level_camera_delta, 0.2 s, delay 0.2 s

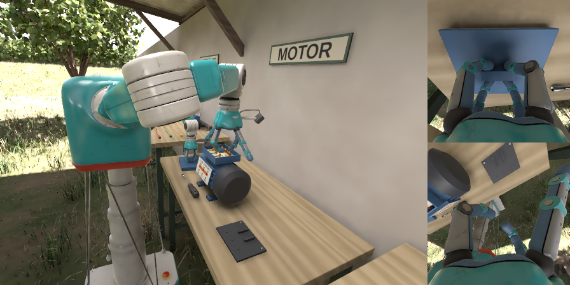R 48 215 567, 0 100 0, -77 0 -63, 19, tips 0 -16 112, 95 0 110, 0 16 112, -96 0 108. L -115 495 1133, 1 100 0, 86 -1 -50, 29, tips 0 22 122, 21 0 123, 0 -21 122, -20 0 122. Base. Camera 1291, 2 32 95, 100 -5 0

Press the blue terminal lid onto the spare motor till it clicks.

R500500500500500500501t500500500i502500499r500500500 L500474499500500500485t500488494i477500489m500521489r521500489 B500500500
